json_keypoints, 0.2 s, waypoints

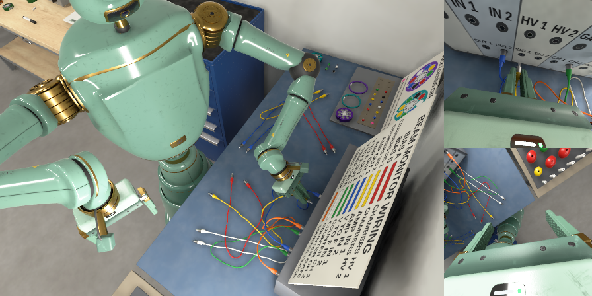R 419 -223 405, 0 0 -100, 0 -100 0, 110. L 508 253 69, 62 26 -74, 37 -93 -1, 10. Base. Camera 749 -115 993, -52 23 -82, 55 83 -11
{"right": {"points": [419.5, -223.4, 525.3, 419.4, -158.4, 405.3, 419.4, -288.4, 405.3]}, "left": {"points": [433.3, 222.0, 158.4, 513.1, 238.6, 69.0, 501.9, 266.8, 69.4]}, "base": [0.0, 0.0, 0.000]}

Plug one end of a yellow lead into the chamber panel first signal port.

{"right": {"points": [419.3, -223.7, 525.4, 419.2, -158.7, 405.4, 419.2, -288.7, 405.4]}, "left": {"points": [435.1, 223.6, 156.2, 512.9, 244.6, 66.8, 505.6, 263.2, 67.0]}}
